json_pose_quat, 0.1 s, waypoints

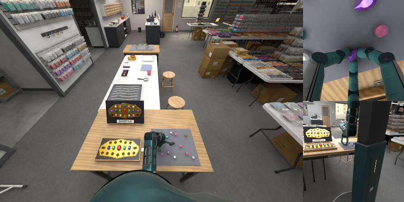R 389 -182 15, 0 0 -100, -29 96 0, 16, tips 0 -16 152, 14 8 152, -14 8 152. Base. Head -19 45. Camera 107 -27 833, 67 -24 -71, -33 -94 0
{"arm": {"position": [0.389, -0.182, 0.015], "rotation": [0.000, 0.148, -0.989, 0.002], "gripper": 0.016, "thumb": [0.000, -0.016, 0.152], "index": [0.014, 0.008, 0.152], "middle": [-0.014, 0.008, 0.152]}, "base": [0.000, 0.000, 0.000], "head": [-0.339, 0.786]}

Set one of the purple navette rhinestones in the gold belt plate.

{"arm": {"position": [0.390, -0.176, 0.028], "rotation": [0.000, 0.144, -0.990, 0.002], "gripper": 0.001, "thumb": [0.000, -0.005, 0.147], "index": [0.001, 0.000, 0.145], "middle": [-0.002, 0.001, 0.145]}}
